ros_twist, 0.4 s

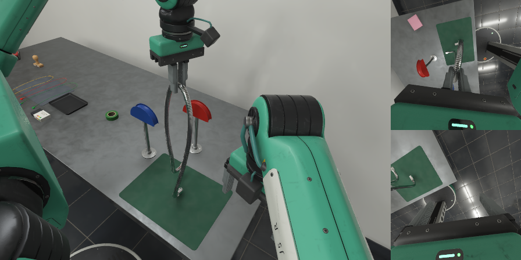R 409 -369 1200, 0 0 -100, 0 -100 0, 110. L 461 -71 1301, 0 0 -100, -100 9 0, 11. Camera 173 -466 1590, 50 56 -66, 77 -64 4

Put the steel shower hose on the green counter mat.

right_twist: {linear: {x: 0.000, y: 0.000, z: 0.000}, angular: {x: 0.00, y: 0.00, z: 0.00}}
right_gripper: {position: 0.110}
left_twist: {linear: {x: -0.001, y: -0.001, z: -0.025}, angular: {x: 0.00, y: 0.00, z: 0.00}}
left_gripper: {position: 0.000}
